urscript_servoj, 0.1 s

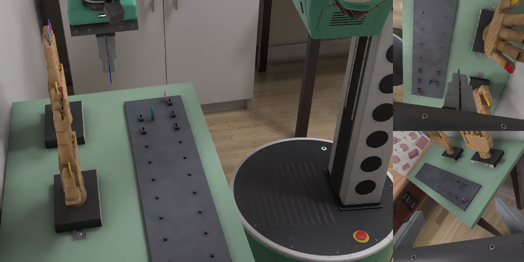R joints 89 44 -74 134 -104 50 -125, 457 8 261, 31 77 -55, 75 -56 -36, 110. L joints -38 127 39 89 119 -86 -62, 590 444 260, 0 0 -100, 99 11 0, 1. Torso joints 548. Base. Camera 515 1314 787, -7 -78 -62, -100 9 0
servoj([1.5571, 0.7732, -1.2932, 2.3316, -1.8206, 0.8667, -2.1885]) # right
rq_move(0) # right
servoj([-0.6613, 2.2153, 0.6819, 1.5540, 2.0687, -1.4997, -1.0906]) # left
rq_move(254) # left
set_torso([0.548])
set_base([0.000, 0.000, 0.0000])

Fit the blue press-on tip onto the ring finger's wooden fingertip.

servoj([1.5570, 0.7734, -1.2933, 2.3313, -1.8197, 0.8663, -2.1895]) # right
servoj([-0.7185, 2.2721, 0.7001, 1.3591, 2.0929, -1.5418, -1.2159]) # left
rq_move(255) # left
